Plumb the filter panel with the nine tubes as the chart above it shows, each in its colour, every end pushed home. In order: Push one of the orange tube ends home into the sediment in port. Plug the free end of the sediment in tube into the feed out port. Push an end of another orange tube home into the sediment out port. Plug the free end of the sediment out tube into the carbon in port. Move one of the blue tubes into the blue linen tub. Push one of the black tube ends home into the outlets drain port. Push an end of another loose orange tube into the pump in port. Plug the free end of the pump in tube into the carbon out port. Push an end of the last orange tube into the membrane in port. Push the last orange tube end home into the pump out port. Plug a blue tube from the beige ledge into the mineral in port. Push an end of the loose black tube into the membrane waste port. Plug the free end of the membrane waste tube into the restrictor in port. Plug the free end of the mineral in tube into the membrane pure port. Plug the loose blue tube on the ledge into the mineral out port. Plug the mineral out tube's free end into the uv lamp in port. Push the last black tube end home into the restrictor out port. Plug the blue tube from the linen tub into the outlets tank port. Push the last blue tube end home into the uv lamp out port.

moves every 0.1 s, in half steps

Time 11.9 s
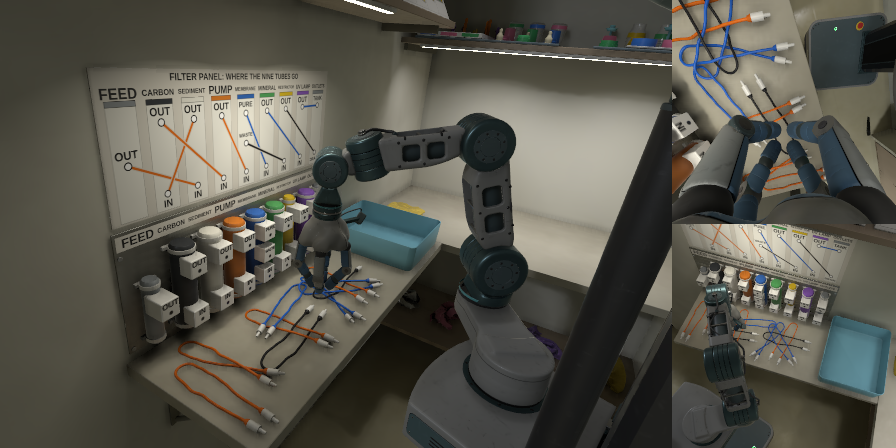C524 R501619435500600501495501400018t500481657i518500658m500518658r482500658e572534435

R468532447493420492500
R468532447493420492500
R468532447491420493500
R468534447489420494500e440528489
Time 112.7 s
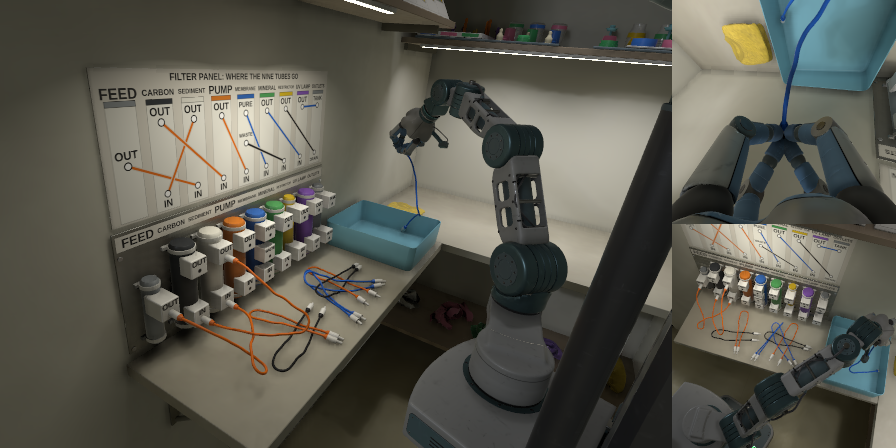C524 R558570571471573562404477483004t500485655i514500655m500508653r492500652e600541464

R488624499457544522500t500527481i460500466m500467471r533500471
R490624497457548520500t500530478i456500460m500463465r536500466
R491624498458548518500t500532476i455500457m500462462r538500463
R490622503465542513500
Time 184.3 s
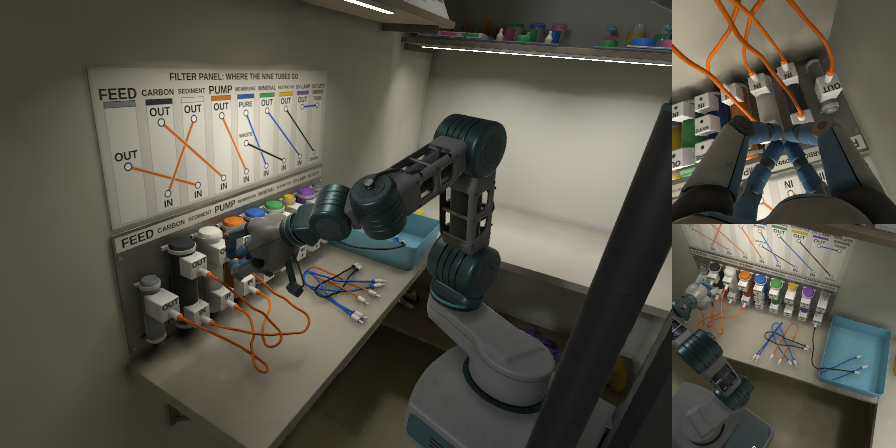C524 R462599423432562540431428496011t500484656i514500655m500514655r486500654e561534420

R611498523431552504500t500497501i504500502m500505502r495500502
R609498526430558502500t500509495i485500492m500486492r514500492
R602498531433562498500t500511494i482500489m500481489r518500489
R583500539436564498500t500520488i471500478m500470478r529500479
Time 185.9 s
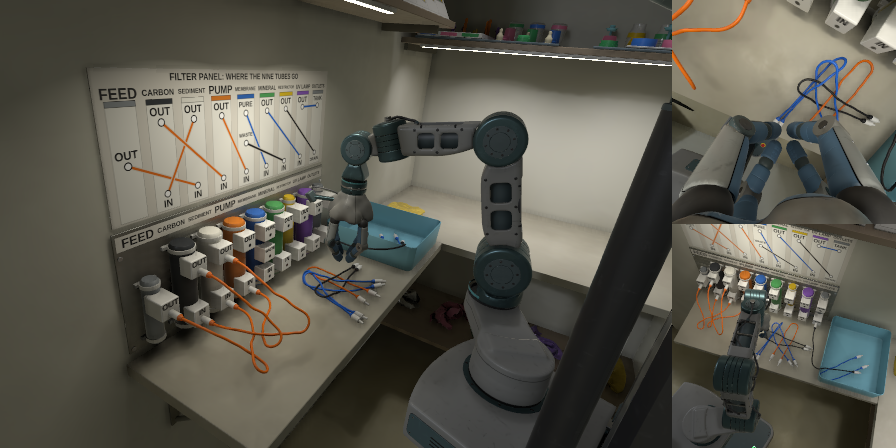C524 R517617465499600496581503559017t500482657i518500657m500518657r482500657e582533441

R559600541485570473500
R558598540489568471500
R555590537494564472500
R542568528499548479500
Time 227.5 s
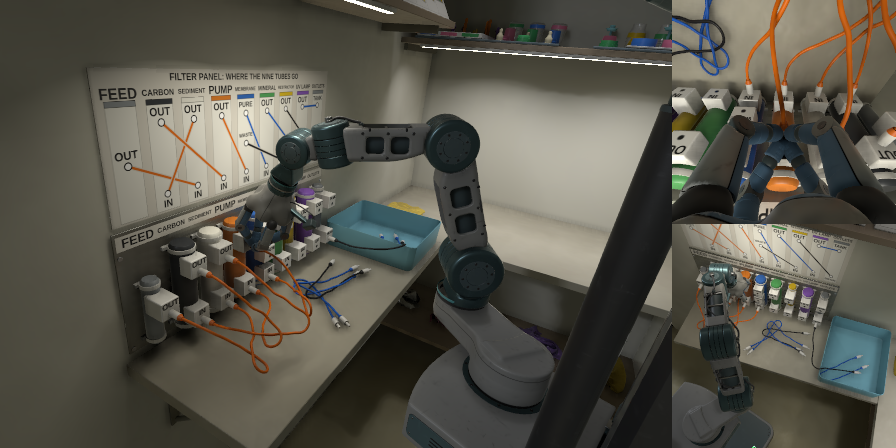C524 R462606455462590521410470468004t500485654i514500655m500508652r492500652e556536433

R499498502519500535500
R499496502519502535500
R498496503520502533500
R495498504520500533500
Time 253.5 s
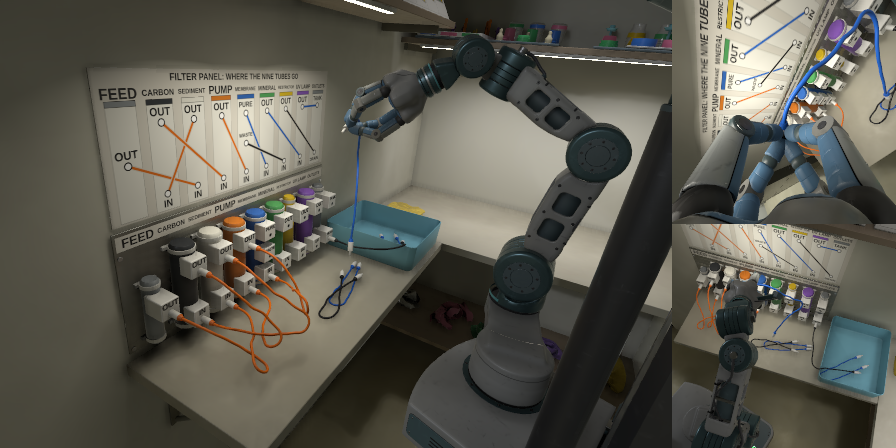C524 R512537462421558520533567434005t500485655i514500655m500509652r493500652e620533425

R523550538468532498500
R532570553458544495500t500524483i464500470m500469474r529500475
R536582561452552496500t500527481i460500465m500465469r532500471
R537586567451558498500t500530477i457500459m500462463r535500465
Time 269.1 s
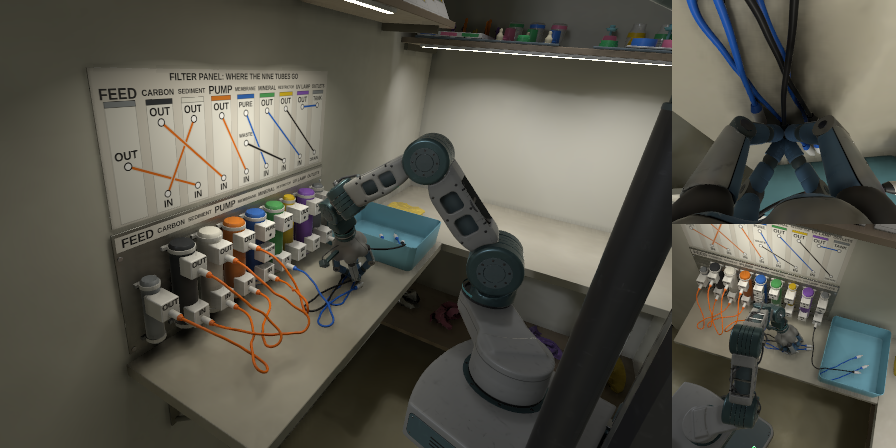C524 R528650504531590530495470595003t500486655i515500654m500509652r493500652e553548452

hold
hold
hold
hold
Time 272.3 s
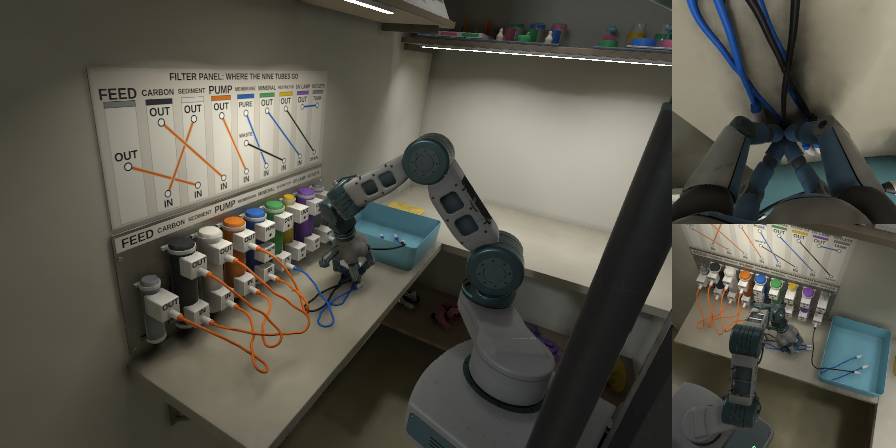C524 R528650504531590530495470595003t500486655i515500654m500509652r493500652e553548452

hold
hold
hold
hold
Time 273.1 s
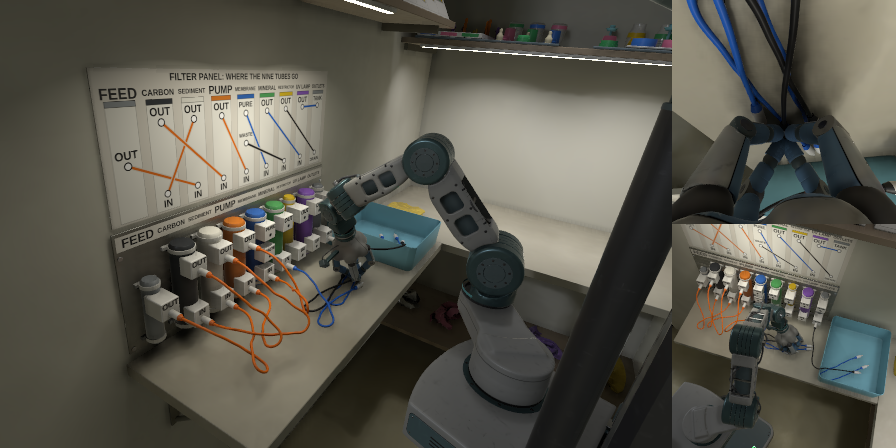C524 R528650504531590530495470595003t500486655i515500654m500509652r493500652e553548452

hold
hold
hold
hold
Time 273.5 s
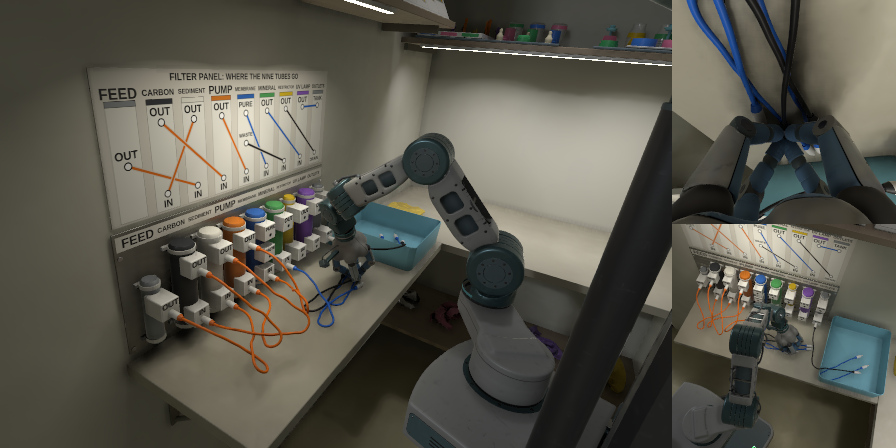C524 R528650504531590530495470595003t500486655i515500654m500509652r493500652e553548452

hold
R500496500
R500490500
R498474499500498503500
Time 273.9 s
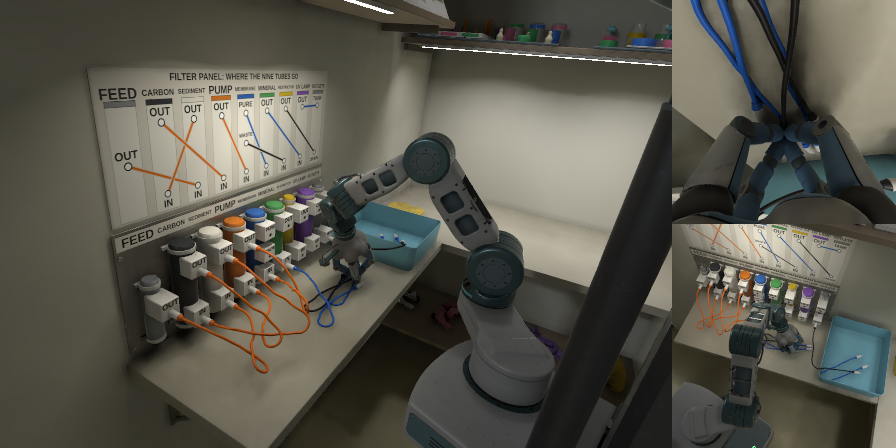C524 R528649504530590530494470595003t500486655i515500655m500509652r493500652e553548452

R498456496499498504500t500527481i461500467m500467471r533500471
R497444490497498510500t500523485i466500474m500473478r527500478
R494442488495496516500t500518489i473500482m500479485r521500485
R494444482496494522500t500514493i479500488m500485491r515500491
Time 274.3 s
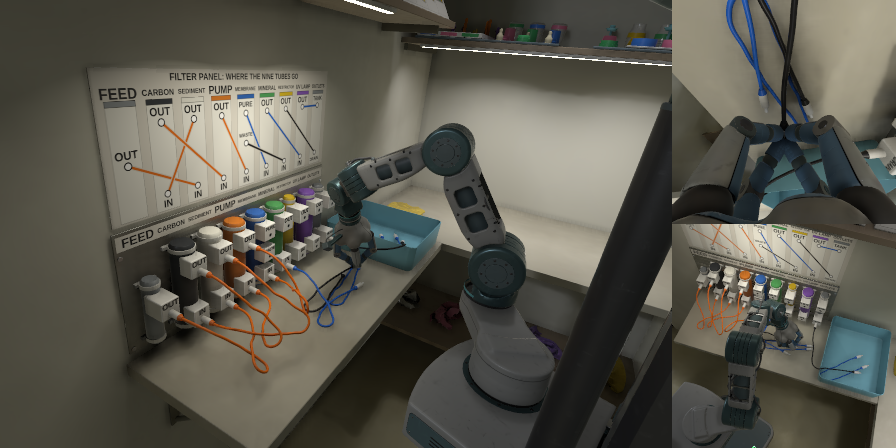C524 R527637502521593529495471596004t500486655i515500655m500510652r492500652e562542449

R492448481495492526500t500516491i476500485m500482488r517500488
R490450480494490528500m500482488
R490452480492490529500t500519488i471500480m500477483r523500483
R492452478492492529500t500523485i466500475m500472478r527500478
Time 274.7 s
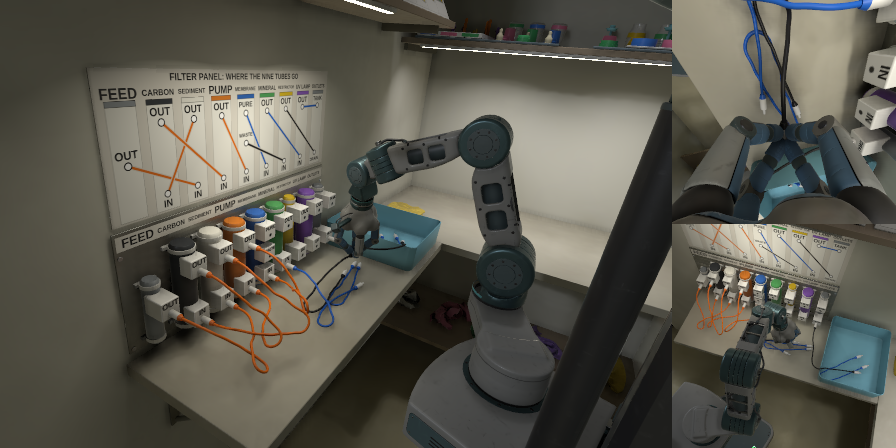C524 R524627497499597526494474596005t500486655i515500655m500510653r492500652e578536445

R493452479494492528500t500526482i462500470m500468474r531500473
R490452480494492528500t500529479i459500464m500465469r535500468
R490452480494490528500t500532476i455500459m500462464r537500463
R493452479496488528500
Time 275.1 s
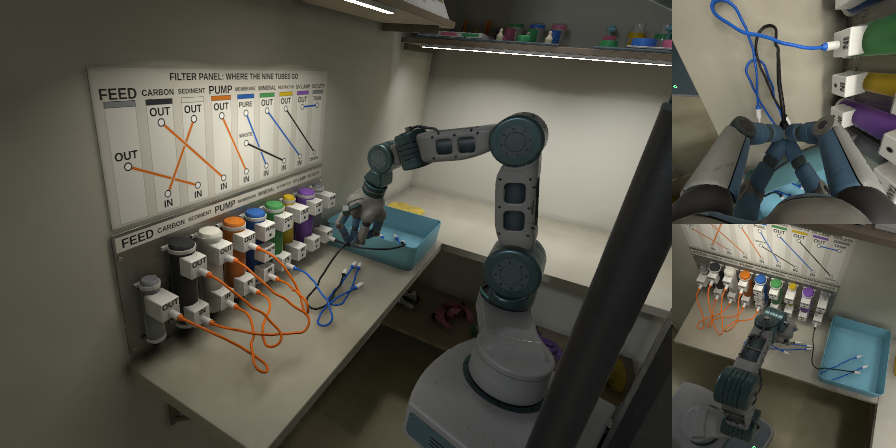C524 R522616492478595522492476597004t500486655i515500655m500509652r493500652e592533441

R490456480499482524500
R482466478506468515500t500530478i457500462m500464467r535500467
R470476477514452505500t500526482i463500470m500469474r530500474
R449488468522438494500t500521487i469500478m500475482r524500482
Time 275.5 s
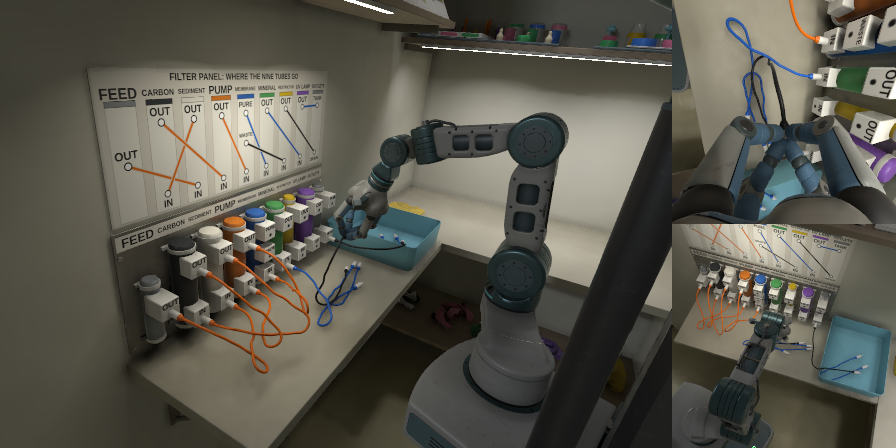C524 R517610487465591520469468590004t500486655i515500655m500509652r493500652e599532437

R431494459527430488500t500524484i464500473m500471477r528500477
R417498451532426485500t500527480i460500467m500467471r532500471
R416500448532426485500t500530478i457500462m500463466r536500466
R415500447532426485500t500532476i456500459m500462463r537500463
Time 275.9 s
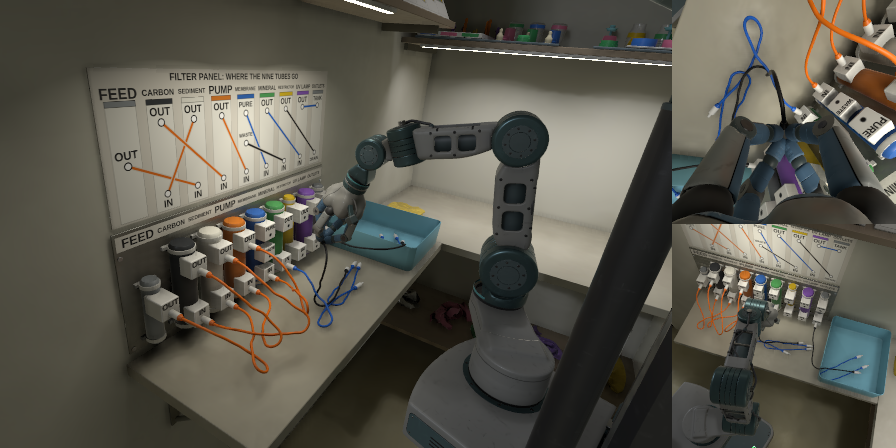C524 R500609477463591521425458551004t500486655i515500655m500509652r493500652e590532438

R417502448534428483500
R420510450534430483500e438514498
R429520455532432485500
R449538471525442487500
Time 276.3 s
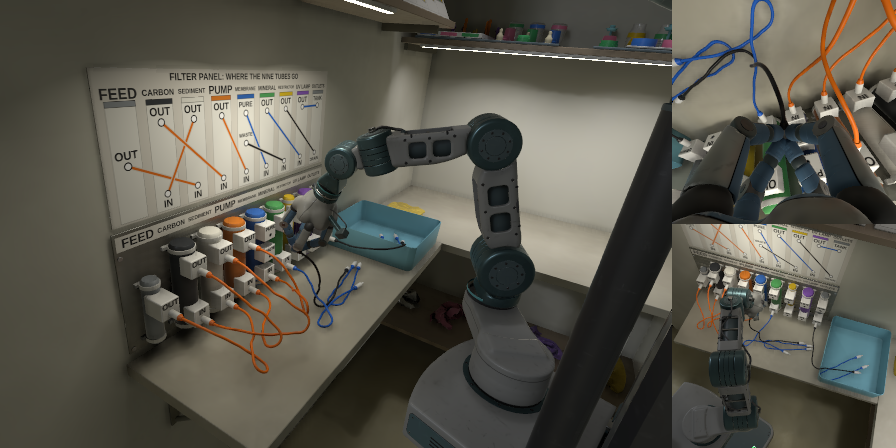C524 R484612467463590524407462497004t500486655i515500655m500509652r493500652e577534438

R463554486520454490500
R472550501513472493500
R477532510507486498500
R480514512503494500500t500530478i457500462m500464467r535500467
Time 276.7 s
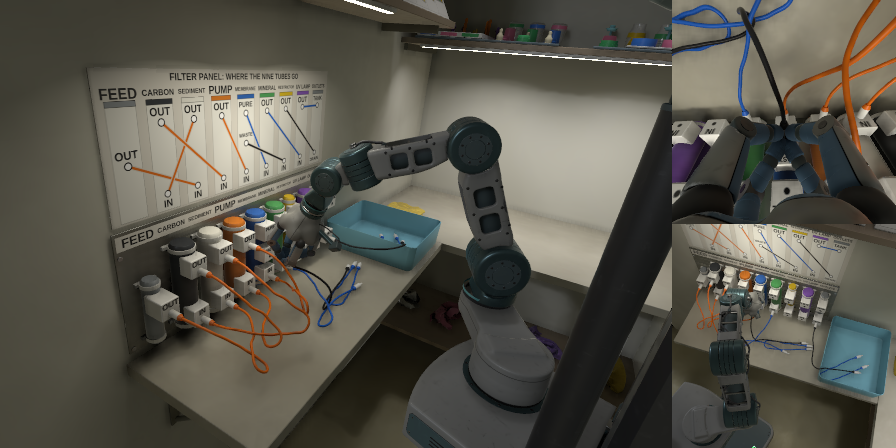C524 R478621468463590524408468477004t500486655i515500655m500509652r493500652e568537438

R486504512t500525482i463500470m500469474r530500474
R492500507t500521487i469500478m500475482r524500482
R495500504t500516491i476500485m500482488r517500488
Rt500514492i478500487m500484490r514500490
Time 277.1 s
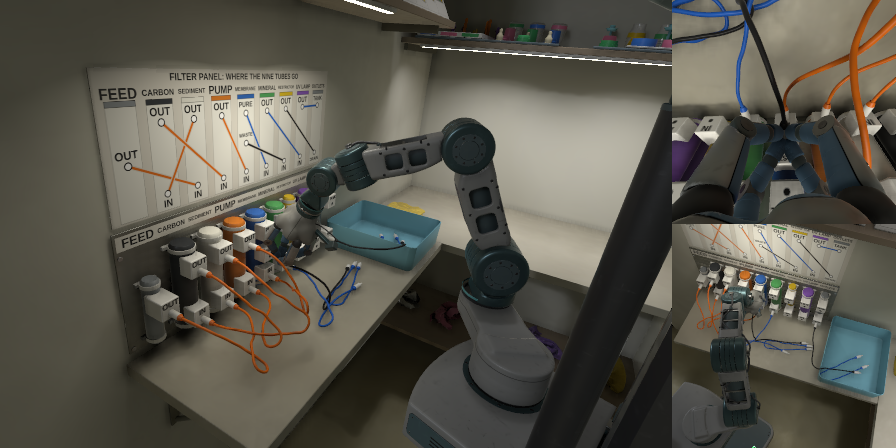C524 R476621469463590524408468477005t500486655i515500655m500510653r493500652e566537439

Rr515500490
hold
hold
R499500502
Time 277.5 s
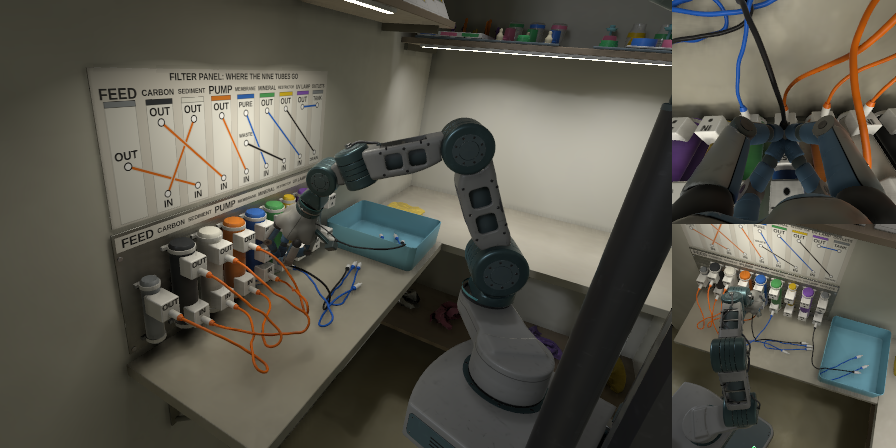C524 R476621469463590524408468477005t500486655i515500655m500510653r492500653e566537439

R496498502
R492498504
R489498507502498501500
R489498507
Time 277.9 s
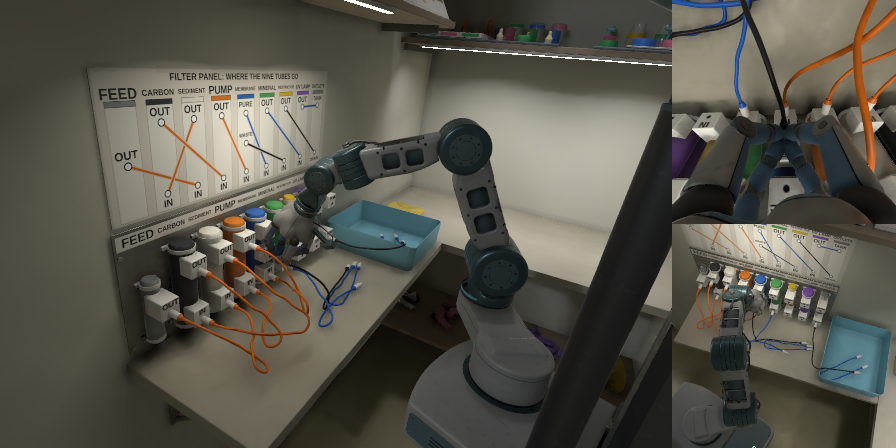C524 R474621470462589525409468476005t500486655i515500655m500510653r492500653e565538439

R489498507
R489500504
R492500504
R494498505t500518489i473500482m500479485r520500485
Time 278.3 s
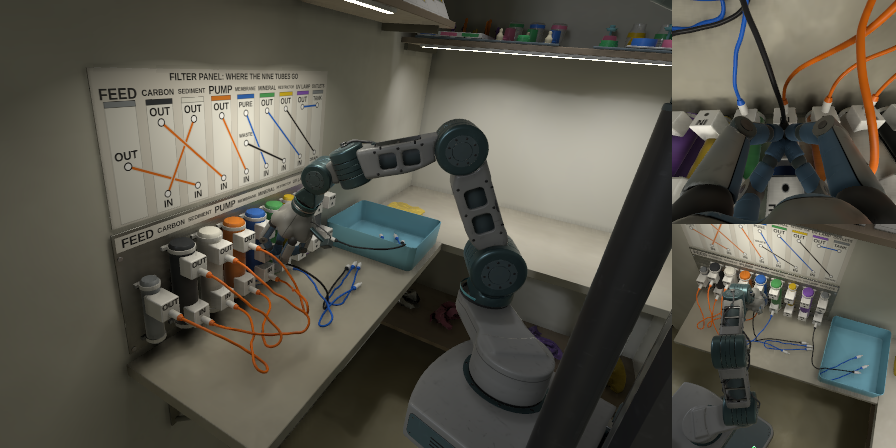C524 R473621471462589524408468475005t500486655i515500655m500510653r492500653e563538440

Rt500521486i468500477m500474480r525500480
Rt500524484i464500473m500470476r529500476
Rt500527481i460500467m500466471r533500471
Rt500530477i457500461m500463465r536500465
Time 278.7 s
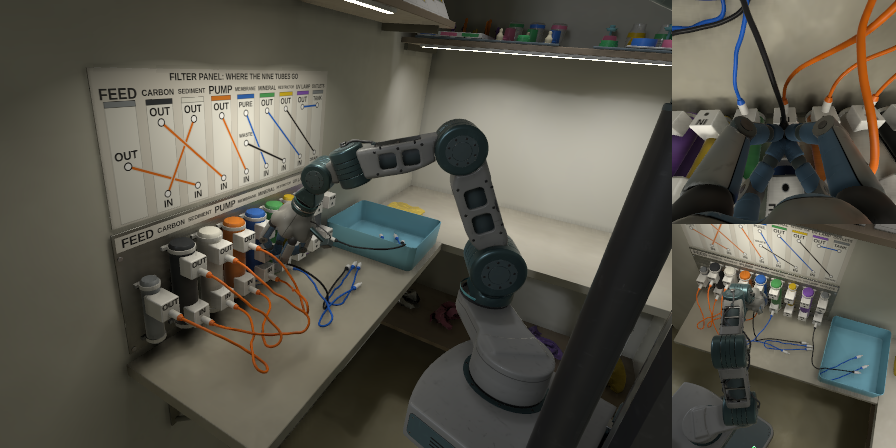C524 R473621471462589524408468475005t500486655i515500655m500510653r493500652e563538440

R496498502504502505500t500532476i455500459m500462463r537500464
R499496502507502513500
R500496500510500520500
R503494500513500523500
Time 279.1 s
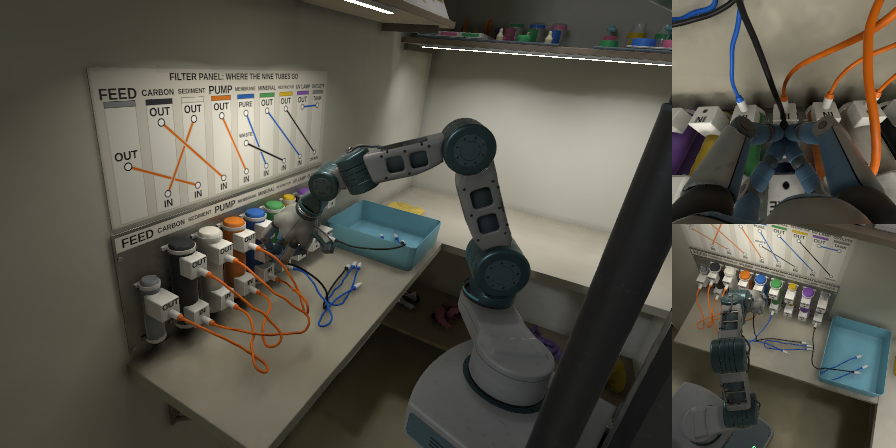C524 R473621471454584529412461474004t500486655i515500655m500509653r494500652e566538439

R503494500512500520500
R500496500507500513500
R497498500507500513500
R494500501512500520500
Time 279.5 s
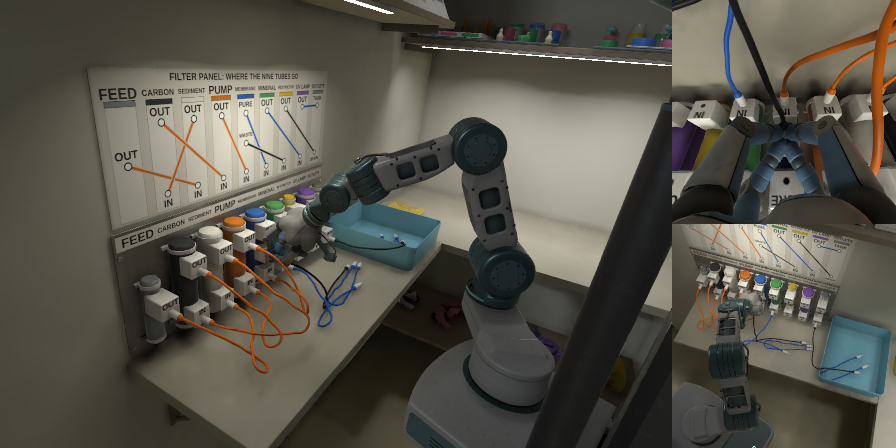C524 R473620471445576535417453471004t500486655i515500655m500509653r494500652e570537437

R493500502515500527500
R494498505516500528500
R492498504516502528500
R492500504516502528500
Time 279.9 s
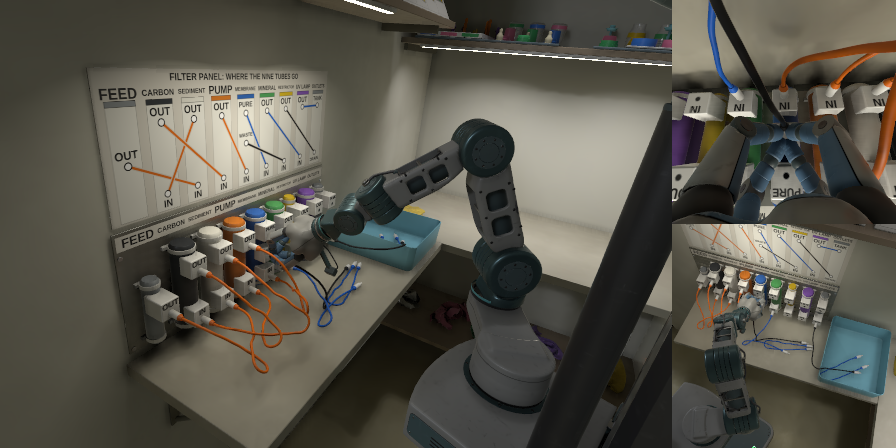C524 R473620471433560543426442466005t500486655i516500655m500510653r494500652e571537435

R494500505517500531500
R495502504517500531500
R492500504513500523500
R483498509
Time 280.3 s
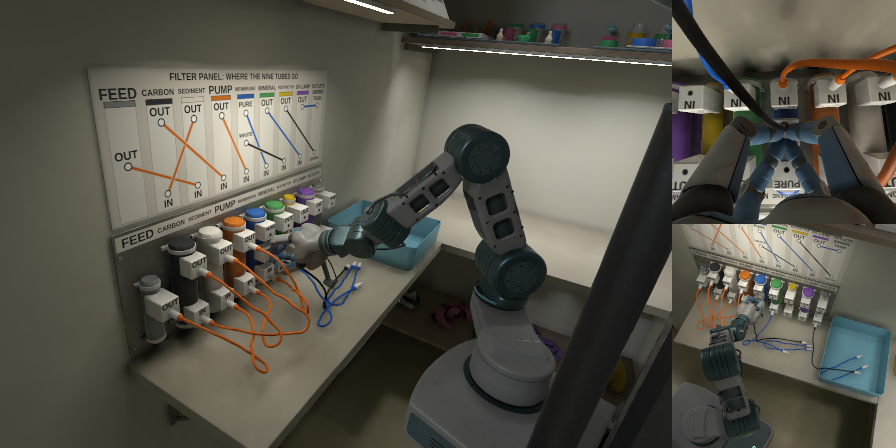C524 R473620471424545547436434460004t500486655i516500656m500510653r494500652e569539432

R477494513500500500500
R473494515496500495500
R473494515495500494500
R479498514495500491500
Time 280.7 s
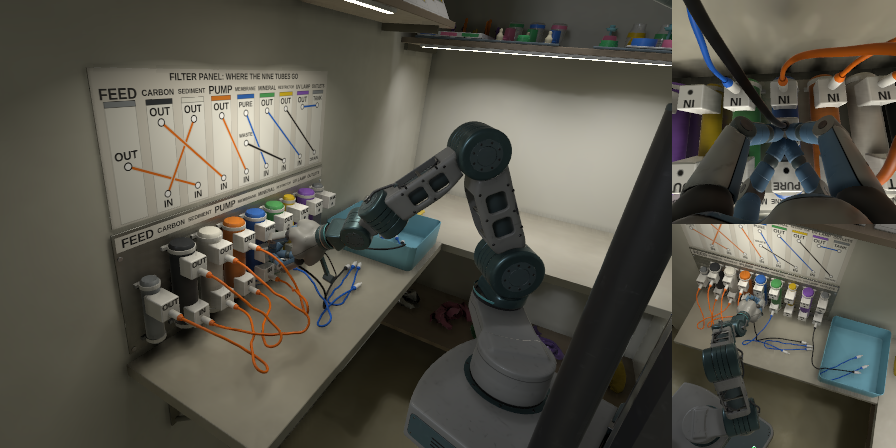C524 R472619471427552545432437462005t500486655i516500656m500510653r494500652e569538434

R480498512496500495500
hold
R481500511
hold
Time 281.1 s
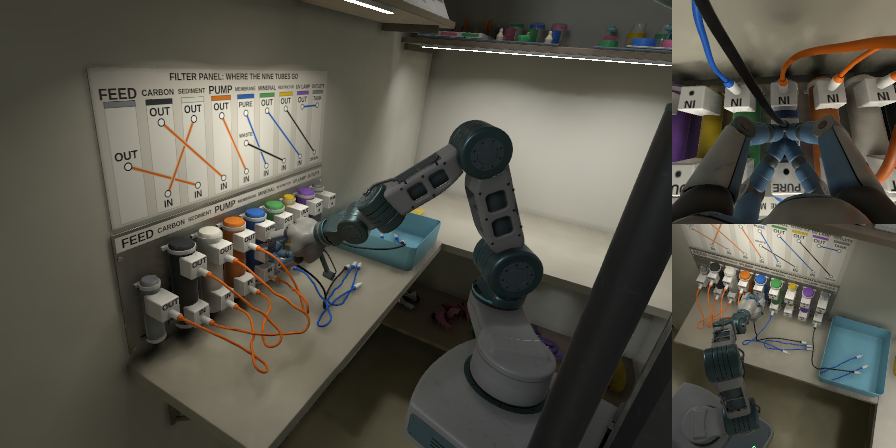C524 R472619471429554544430439463004t500486655i516500656m500510653r494500652e570538434

hold
R485500509500500503500
R491500505
R496500502502500501500
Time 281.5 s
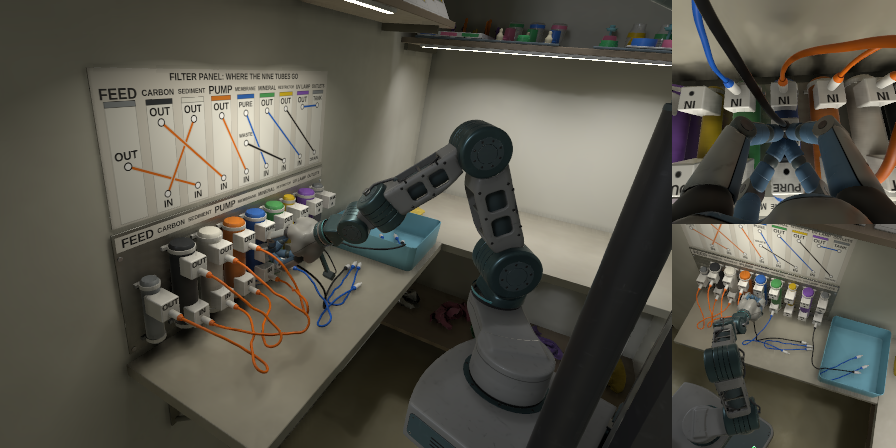C524 R472619471429555544430439463004t500486655i516500656m500510653r494500652e570538434

R501500498500500500500t500531476i455500458m500462464r535500465
R504498498t500523484i463500471m500471476r527500477
R505496496t500507496i485500491m500492495r504500496
R511490493t500494502i503500501m500510504r486500505
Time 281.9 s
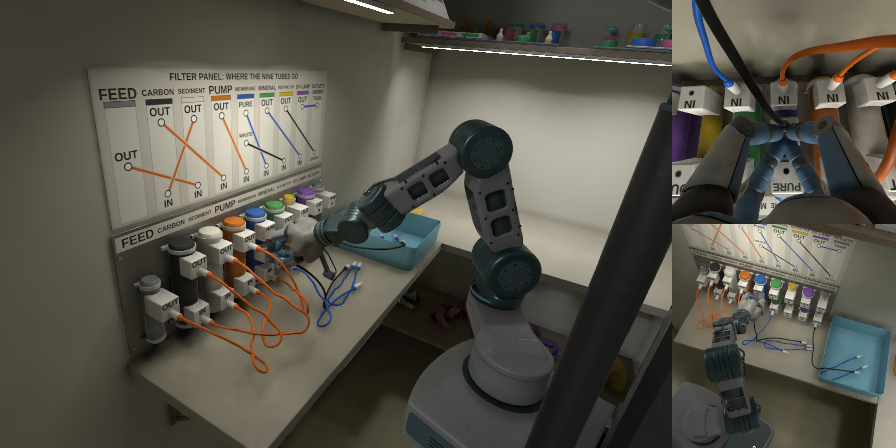C524 R472619471429554544430438463006t500486655i515500655m500511653r492500652e571537434

R517484491t500492503i506500502m500512505r485500506
R525480494497502498500t500491503m500510504r487500505
R530480501492506497500t500498501i504500502m500504502r496500502
R538484517484512495500t500508497i490500496m500490496r510500496
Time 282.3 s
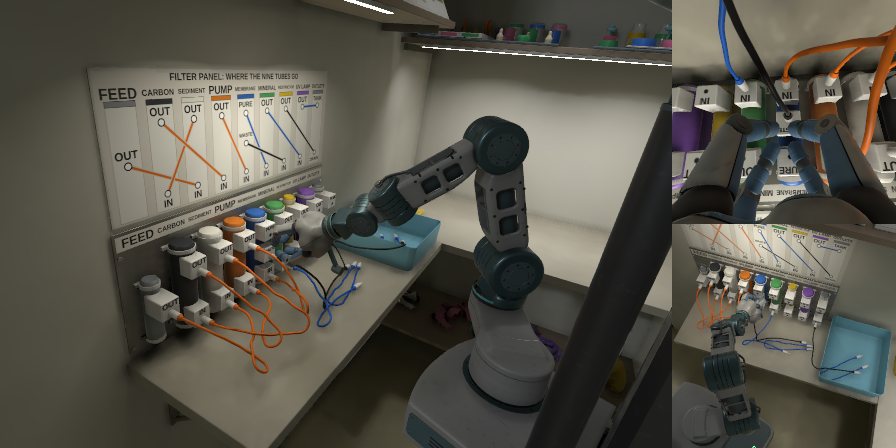C524 R478615470431557544428438468022t500479658i520500657m500520657r480500657e577535434

R545490533476518492500t500503500i498500500m500498500r502500500
R549496548470524489500t500511494i483500491m500483491r517500491
R548500552467526487500t500498501i503500501m500503501r497500501
R547500557468528485500i504500503m500504503r495500503
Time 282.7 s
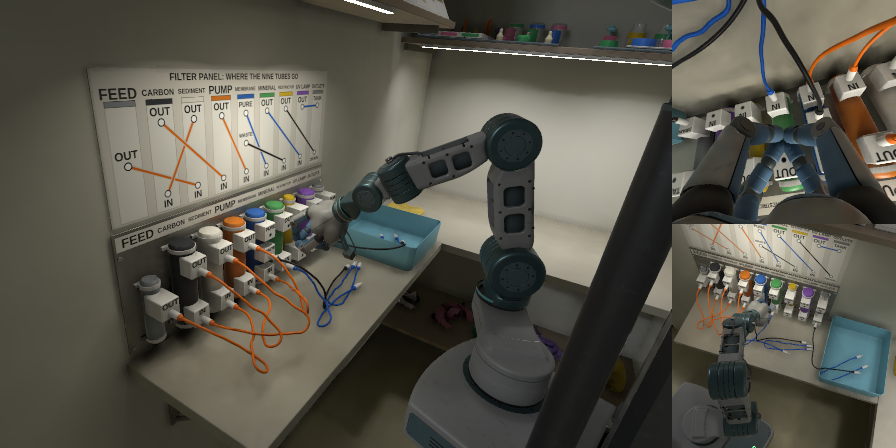C524 R488614480444572541420440495009t500485655i513500654m500513654r487500654e585533436

R547500560471530485500t500495503i507500504
R545498560471532485500
R543498562473534486500
R542498563475536486500
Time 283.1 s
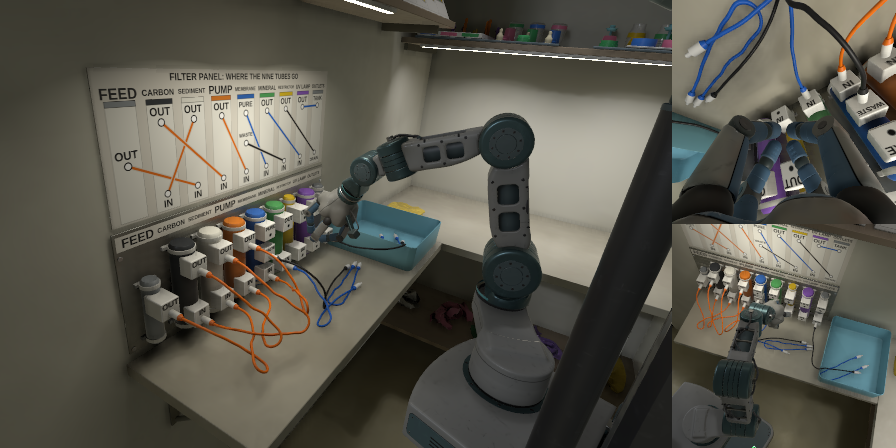C524 R498614493461585536417450526017t500482657i518500657m500518658r482500658e585534440

R542502563477536484500
R539514563479536484500
R541532562481536482500e461522538
R542556560484538482500e456530544
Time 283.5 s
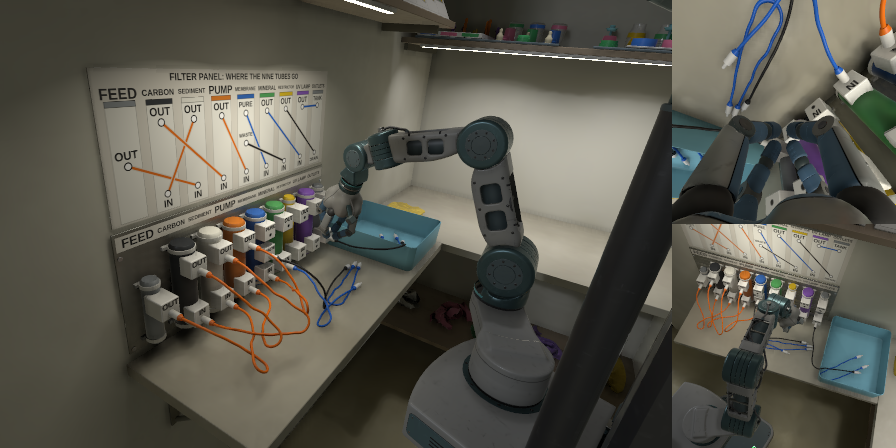C524 R508619506481593530423467554017t500482657i518500657m500518658r482500658e578536447

R545576560486538482500
R543586556488536483500
R538584552492534484500
R531564539494526488500
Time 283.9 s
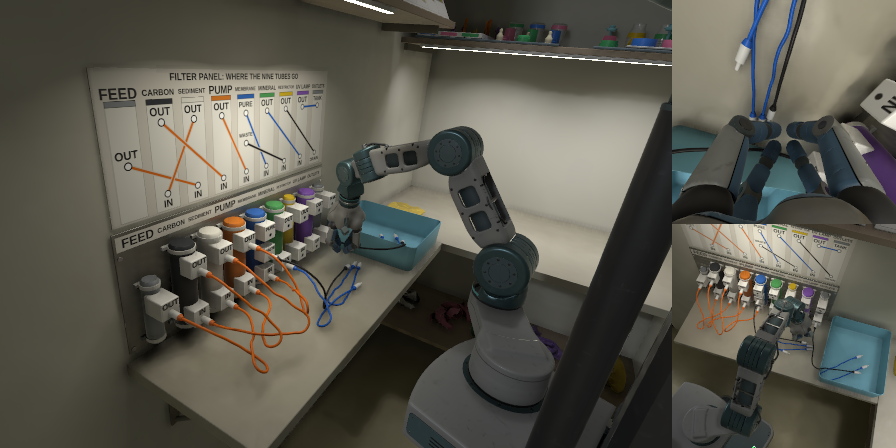C524 R517637518500597524437481575017t500482657i518500657m500518658r482500658e568544457

R520542526496518492500
R510520513
R502506504501502498500
R501500498
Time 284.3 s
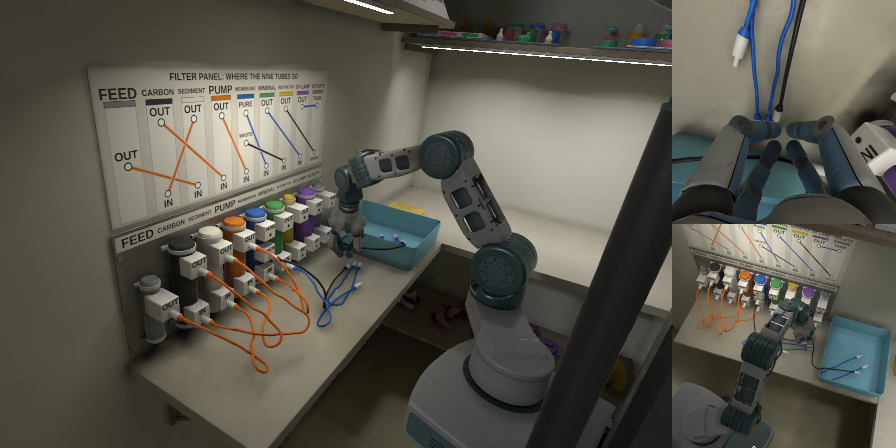C524 R519641520504597523440483579017t500482657i518500657m500518658r482500658e564547461

hold
hold
hold
R500508500504510498500t500498500i503500500m500503500r498500500
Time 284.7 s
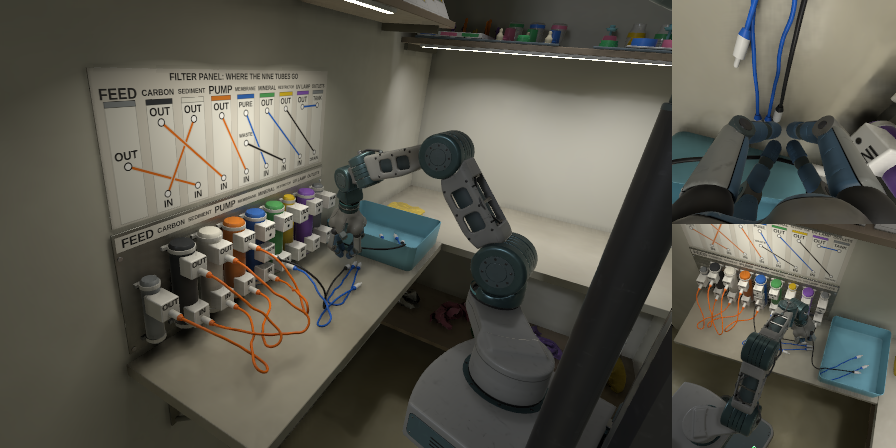C524 R519641520504597524441483579017t500482657i518500657m500518658r482500658e564547461

R503520500510522497500
R504532498512530497500t500498500
R505536496515532497500
R502532497511520499500
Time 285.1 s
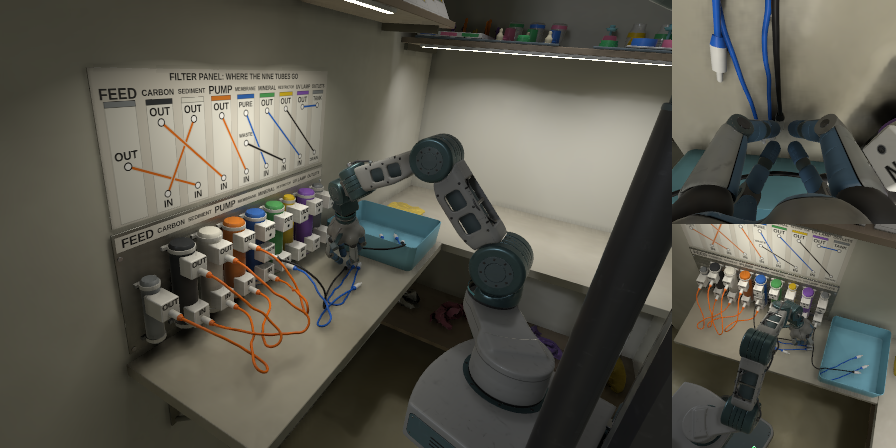C524 R520647520512594531458477588022t500480657i521500657m500521658r480500658e559549460

R496522499506504499500
R494514501501490498500
R490510503500482500500
R490506503500484500500
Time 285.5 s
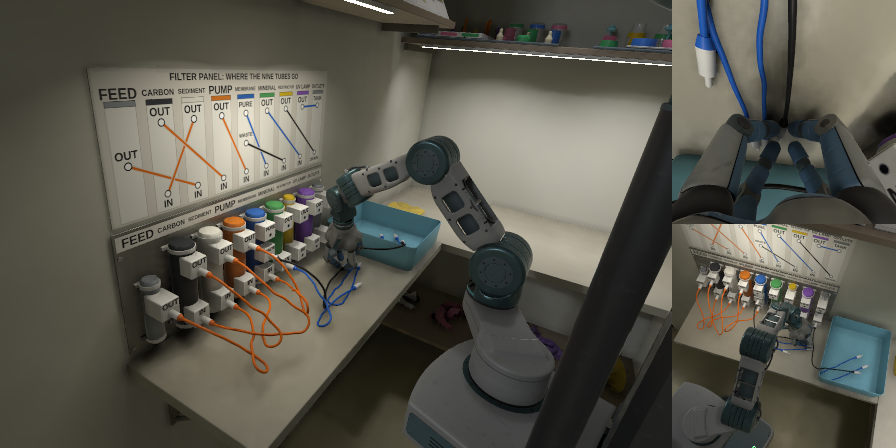C524 R519650520510594533452476584022t500480657i521500657m500521658r480500658e557551460

R494506501500492500500
hold
hold
hold
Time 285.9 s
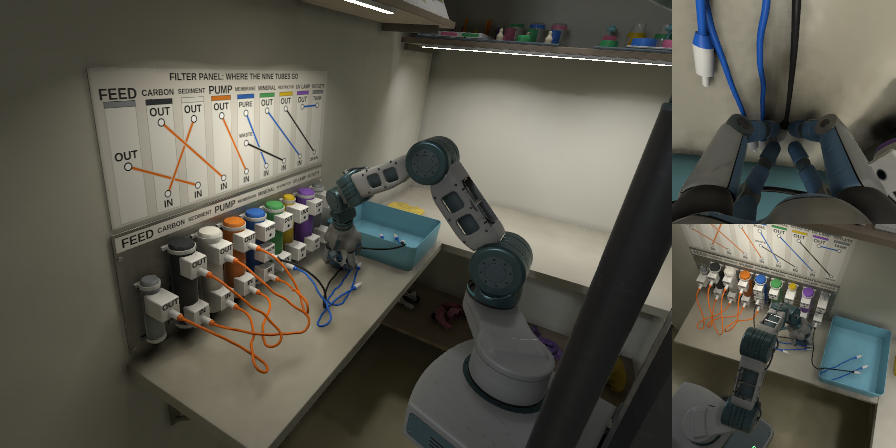C524 R518651520509594533450476583022t500480657i521500657m500521658r480500658e557551460

R501502498
R500504497i495500500m500495500r505500500
Ri499500500m500498499r502500499
Rt500514493i479500489m500478488r522500488
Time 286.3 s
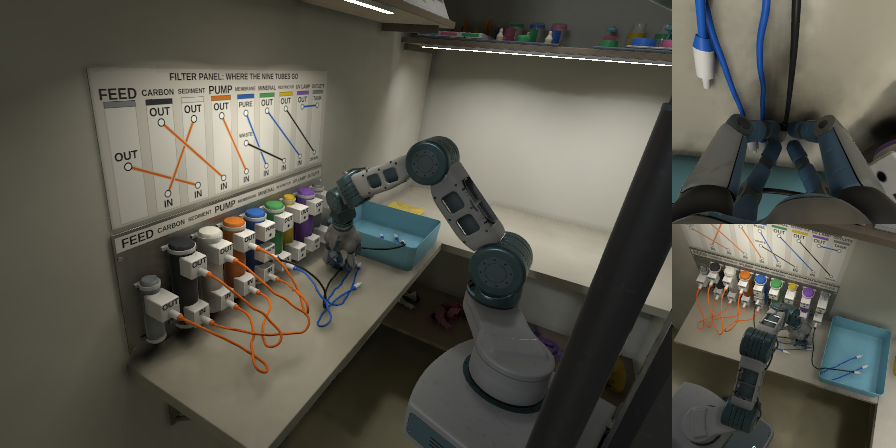C524 R518651520509594533450476583019t500480657i519500658m500518657r483500657e557551460

R500502500t500527482i462500471m500461470r538500470
Rt500535474i452500456m500455457r545500458
R500504500500498500500t500527480i460500464m500467470r537500466
Rt500524484i463500470m500473477r533500473
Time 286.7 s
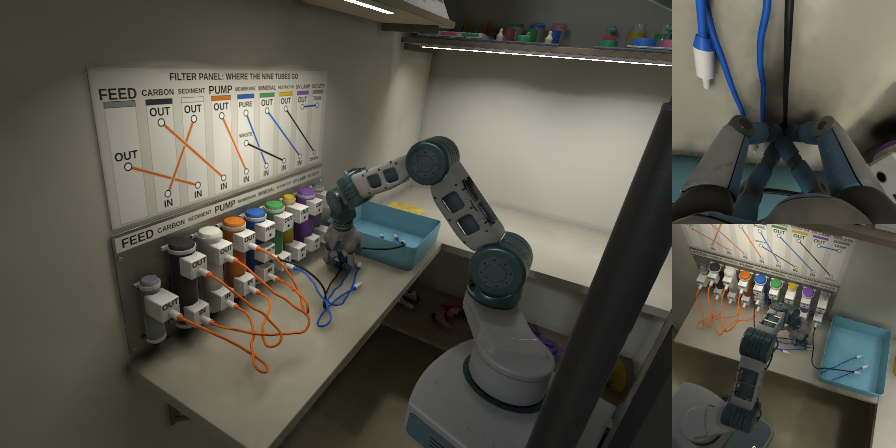C524 R518651520509594533449475583000t500485655i514500655m500494642r490500653e557551460

R500502500500500500500t500527481i460500465m500479481r538500466
Rt500531478i458500460m500484487r538500463
Rt500531477m500487490r535500465
Ri458500460r533500467
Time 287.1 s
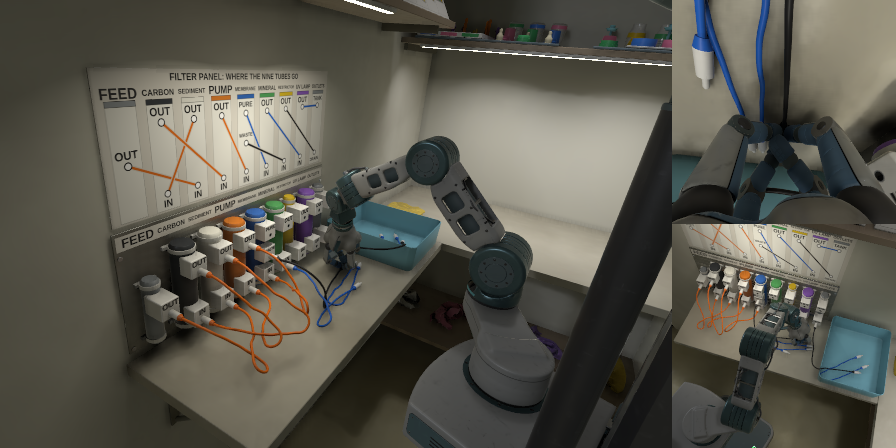C524 R518651520509594533449475583000t500484655i513500654m500489636r497500650e557551460

Rm500489492r532500468
R500500500500500500500
Rm500491494
hold
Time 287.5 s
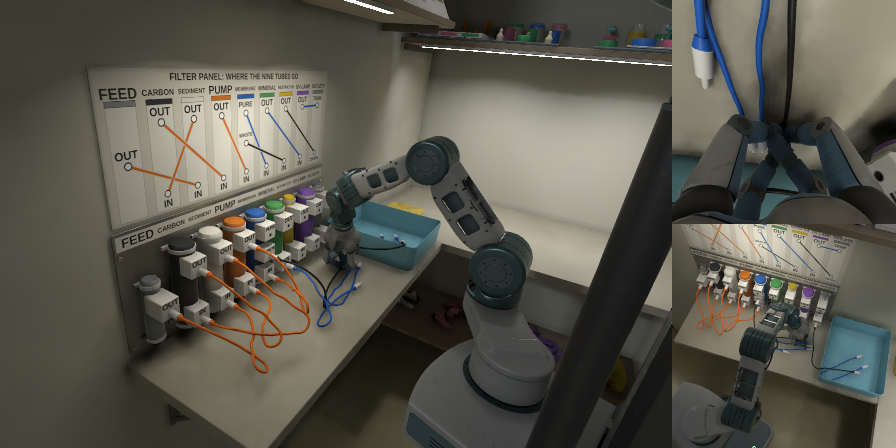C524 R518651520509594534449475582000t500483655i512500654m500487635r499500649e557551460

Rr530500470
Rt500531478i461500463m500494497r528500472
R503502500t500520488i474500480m500506508r514500488
R504502501t500504498i497500497m500525519r492500503
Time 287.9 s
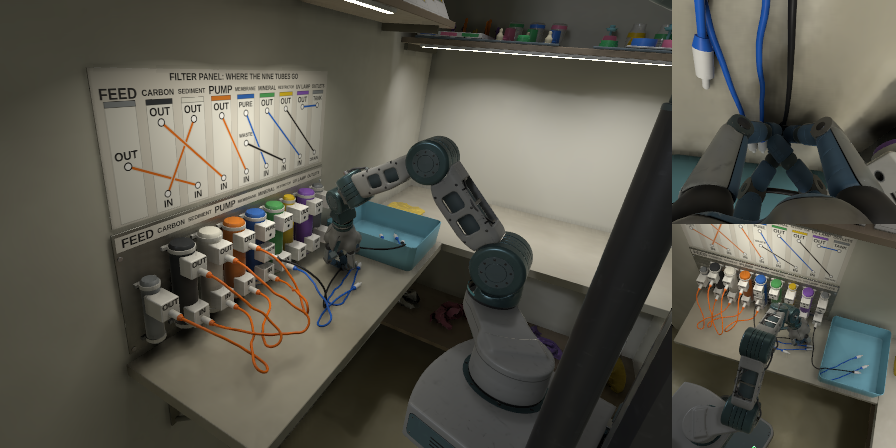C524 R518651520508594534449475582000t500483655i512500654m500487635r498500649e557551460

Rt500495502i510500503m500535522r479500508
Rt500494503i512500504m500535522r480500508
Rt500494503i512500504
Rt500496502i509500503
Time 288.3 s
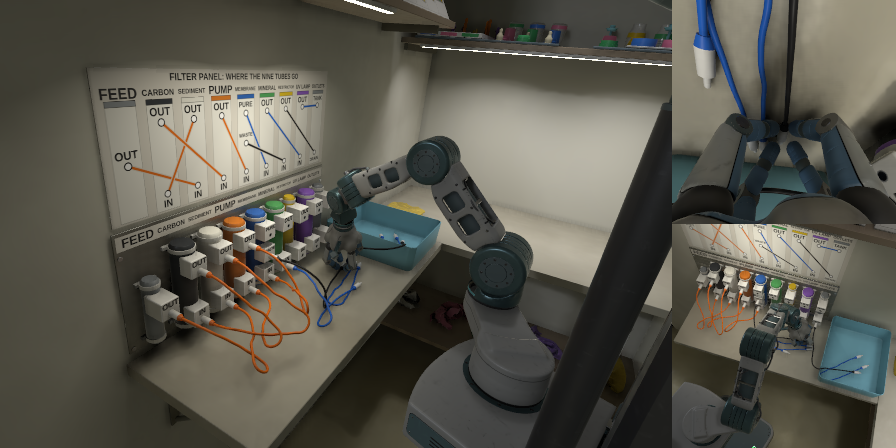C524 R518651520509594534449475583023t500478657i523500657m500520656r478500657e557551460

Ri503500501m500504502r499500501
hold
R495502504i501500501
R494502505
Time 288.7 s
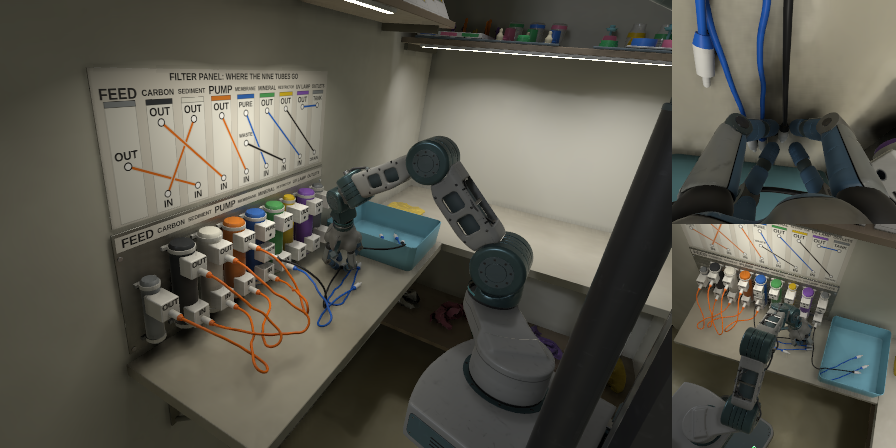C524 R518651520509594533449475583026t500477658i523500658m500522657r478500658e557551460

hold
Ri500500501
R499504502500500500500
Rt500499500i499500500
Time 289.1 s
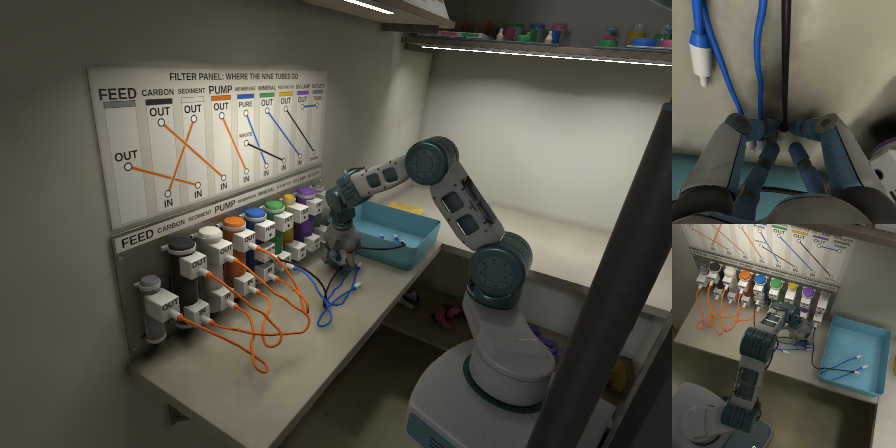C524 R517651520509594533449476583026t500477658i523500658m500523657r478500658e557551460

Ri500500499
hold
Rt500499500
R500502503500502500500t500501500i497500499m500497499r503500499
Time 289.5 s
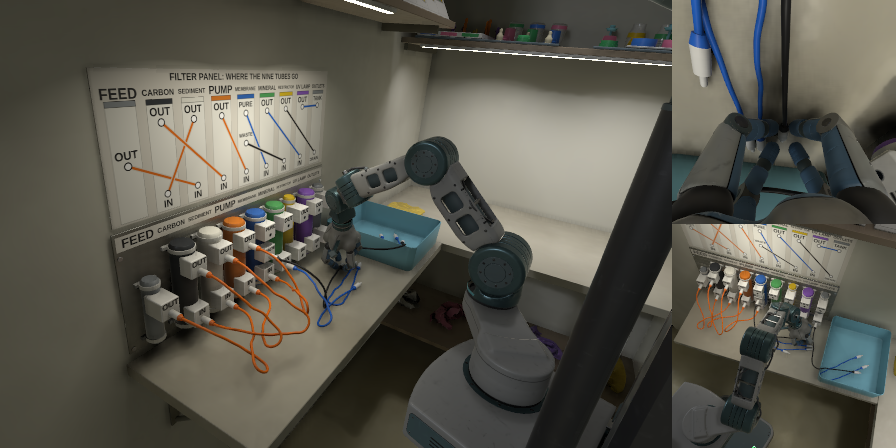C524 R517651520509594533449476583026t500477657i523500657m500522657r478500658e557551460

R501504506500508500500t500511495i483500492m500484492r517500492
R501504506500510500500t500520490i470500483m500471483r529500483
Rt500523487i466500478m500468479r532500478
R500500500500502500500t500516492i475500486m500485491r516500490
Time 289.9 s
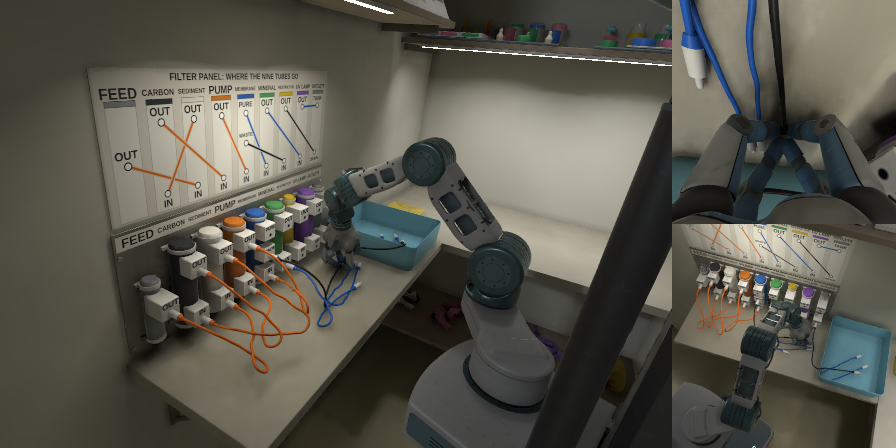C524 R518652521511594532454476585007t500481656i518500656m500508650r490500652e556552461

Rt500513493i478500487m500490494r514500491
Rt500521488i468500478m500480486r524500483
Rt500526483i460500469m500473477r531500475
Rt500524484i463500472m500475480r529500477
